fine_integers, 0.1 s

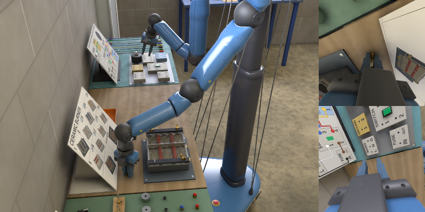R 272 -487 1024, 18 -24 -95, -87 41 -26, 29. L 619 255 835, 0 0 -100, 66 -75 0, 13. Base. Camera 825 1230 1841, -29 -78 -56, -93 36 -2
27193,-48669,102368,-16212,26226,-4695,2909,61890,25529,83503,-29407,-11030,22,1282,0,0,0

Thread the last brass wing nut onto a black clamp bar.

27190,-48668,102364,-16212,26225,-4694,2909,61906,25528,83870,-29410,-11030,12,30,15,-2,-6
